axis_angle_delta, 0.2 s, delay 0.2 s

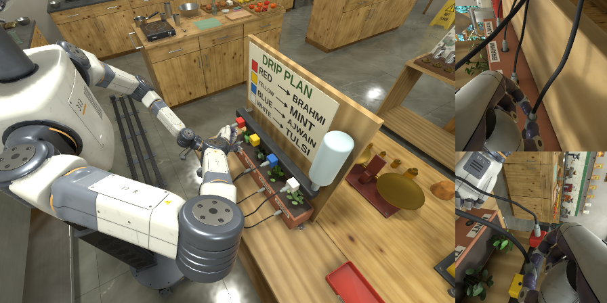R 536 -44 269, 76 9 -65, -12 99 0, 3, tips 18 33 107, 18 58 108, 7 46 63, -10 43 56, -22 42 51. L 513 80 50, 75 17 -64, -22 98 0, 3, tips 18 -33 107, 18 -58 108, 7 -46 63, -10 -44 55, -22 -42 51. Base. Camera 342 -554 885, 18 61 -77, 94 -34 -5

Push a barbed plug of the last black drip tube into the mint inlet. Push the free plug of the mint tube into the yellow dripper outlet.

right position: 2.7 0.9 -2.4; rotation: -0.09 0.65 0.75 3.1; gripper: 0.0; thumb: 0.0 0.8 -0.4; index: 0.2 -0.8 -0.5; middle: 0.0 0.0 0.0; ring: 0.0 -0.1 0.1; little: 0.1 0.0 0.0
left position: 3.1 0.1 -0.3; rotation: -0.06 0.36 -0.93 7.2; gripper: 0.0; thumb: 0.0 -0.8 -0.4; index: 0.2 0.9 -0.5; middle: 0.0 0.0 -0.1; ring: 0.0 0.0 0.0; little: 0.0 0.0 0.0
base: 0.0 0.0 0.0
